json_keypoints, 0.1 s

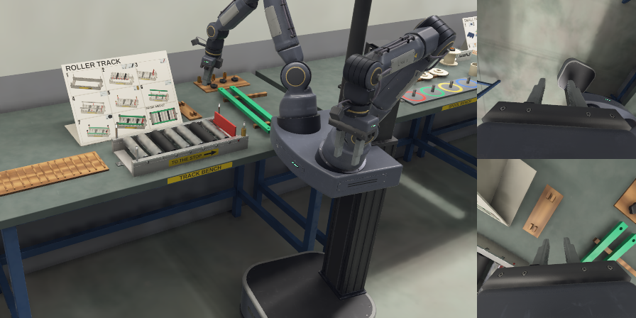R 267 -574 137, 14 -12 -98, -66 -75 -1, 28. L 267 447 332, 0 -1 -100, 34 -94 0, 43. Base. Camera 1013 1426 981, -36 -79 -49, -92 38 6
{"right": {"points": [250.1, -559.7, 254.6, 282.5, -555.6, 136.7, 250.8, -591.4, 136.4]}, "left": {"points": [267.5, 447.4, 452.2, 278.4, 417.1, 332.3, 256.6, 476.4, 332.0]}, "base": [0.0, 0.0, 0.000]}

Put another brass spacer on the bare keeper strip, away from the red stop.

{"right": {"points": [230.6, -603.9, 242.5, 265.1, -606.6, 125.1, 229.6, -638.7, 125.2]}, "base": [0.0, -0.1, 0.000]}
